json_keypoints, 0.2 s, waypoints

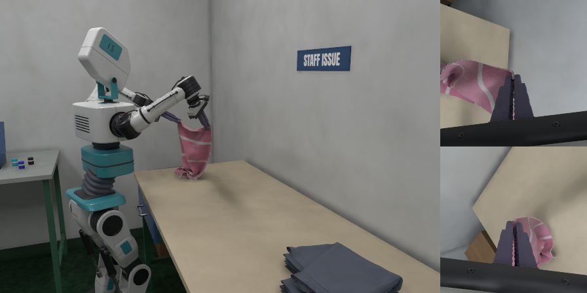R 577 -129 1118, 55 9 -83, -79 -24 -56, 5. L 531 93 1138, 84 -21 -51, 52 3 85, 4. Base. Camera -674 -1685 1441, 64 74 -21, 76 -65 -2
{"right": {"points": [510.4, -139.9, 1216.9, 586.6, -126.1, 1124.5, 567.1, -132.0, 1110.8]}, "left": {"points": [431.2, 118.1, 1199.0, 537.7, 93.6, 1148.1, 525.2, 93.0, 1127.9]}, "base": [0.0, 0.0, 0.000]}

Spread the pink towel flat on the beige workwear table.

{"right": {"points": [485.3, -129.8, 1289.6, 573.8, -120.8, 1208.2, 555.7, -124.1, 1191.8]}, "left": {"points": [440.5, 130.9, 1273.5, 545.9, 103.9, 1221.6, 532.9, 103.3, 1201.1]}, "base": [-0.4, 0.0, 0.000]}
